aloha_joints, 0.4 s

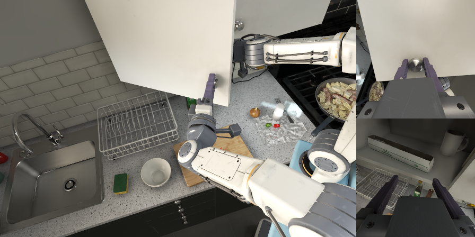R joints 10 -7 119 -74 15 80, 753 -330 583, 82 -40 -42, -44 -90 0, 80. L joints -17 4 121 110 64 -39, 650 -143 616, 27 -96 0, 0 0 100, 33. Torso joints 942. Camera 441 303 1088, 39 -49 -78, -86 -49 -13
[-0.298, 0.073, 2.107, 1.922, 1.115, -0.686, 0.42, 0.175, -0.124, 2.070, -1.292, 0.263, 1.401, 1.00, 0.942]

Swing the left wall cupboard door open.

[-0.234, 0.068, 2.113, 1.872, 1.172, -0.667, 0.34, 0.173, -0.123, 2.069, -1.292, 0.264, 1.402, 1.00, 0.942]
